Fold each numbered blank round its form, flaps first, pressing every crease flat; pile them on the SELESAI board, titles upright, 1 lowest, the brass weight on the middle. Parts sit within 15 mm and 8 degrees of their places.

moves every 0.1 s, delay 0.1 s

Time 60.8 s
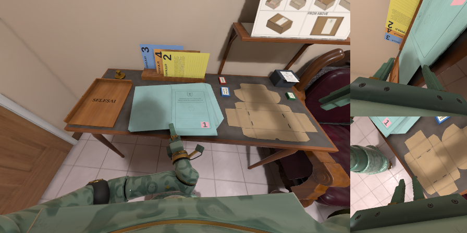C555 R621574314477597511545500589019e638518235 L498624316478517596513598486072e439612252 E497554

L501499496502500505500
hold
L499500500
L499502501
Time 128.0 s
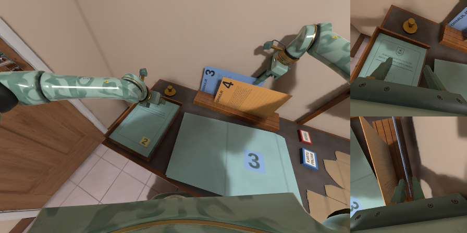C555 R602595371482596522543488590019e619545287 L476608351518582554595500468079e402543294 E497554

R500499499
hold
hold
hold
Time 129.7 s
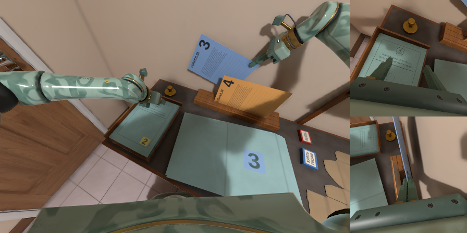C555 R585575378452581534542488590000e618543288 L476609351518582554595500468079e402543294 E497554

R460462513513496526500
R465458510513496526500
R470456506512497525500
R472462495510497521500
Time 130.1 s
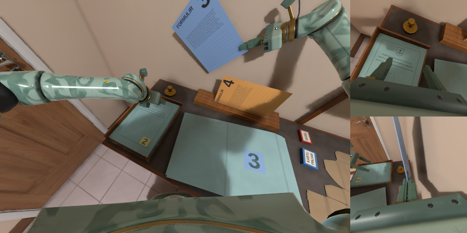C555 R568558383424549543542488590000e616548290 L476609351518582554595500468079e402543294 E497554

R472471482508498516500
R470482469505499511500
R469491460503499507500
R468495456503498505500
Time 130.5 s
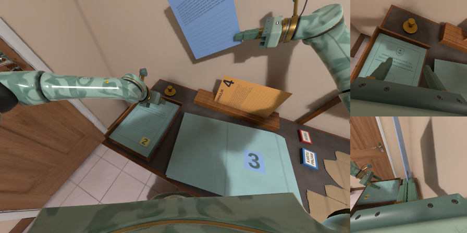C555 R555548374415528545543488589000e619555285 L476608351518582554595500468079e402543294 E497554

R468496456502498504500
R468497456502499504500
R471497459502499504500
R482498474
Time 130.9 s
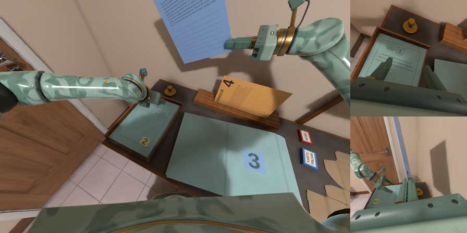C555 R542546355413520545543487589000e626559274 L476609351519582554595500468079e402543294 E497554

R494499490
R499500499
R500500500500499501500
hold
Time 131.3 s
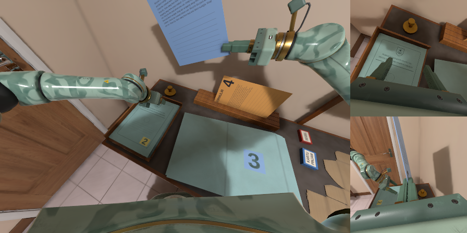C555 R539545351412519544543488590000e627559271 L476609351518582554595500468079e402543294 E497554

hold
hold
B494499496
B483496488
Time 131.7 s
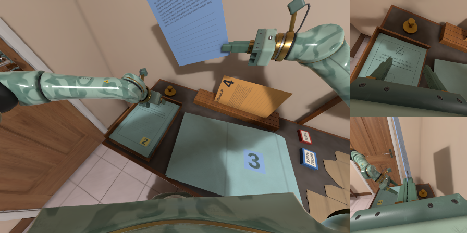C555 R539546351412519544542488590000e627559271 L476609351518582554595500468079e402543294 E497554

B471494480
B460492473
B452490467
B445489463
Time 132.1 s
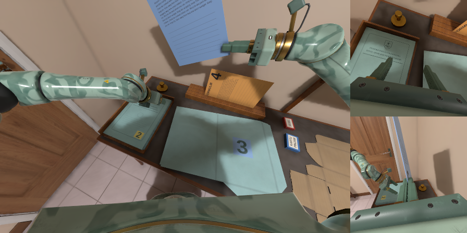C555 R539546351412519544542488590000e626559275 L476609351519582554595500468079e400543296 E497554

R500499499 B440489460
B438489458
B439489458
B441489459
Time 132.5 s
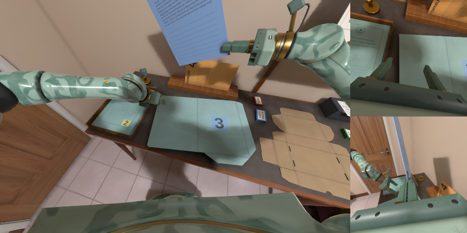C555 R539546351412519544542488590000e625559277 L476608351518582554595500468079e399543296 E497554

B446489463
B454491468
B463493475
B474495482
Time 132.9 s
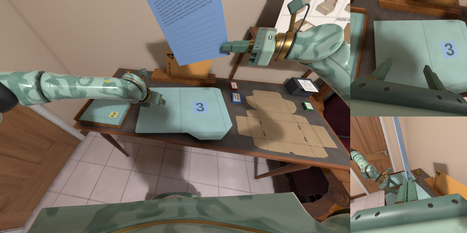C555 R539545351412518544542488590000e625559275 L476608351518582554595500468079e400543296 E497554

B486497490
hold
hold
hold
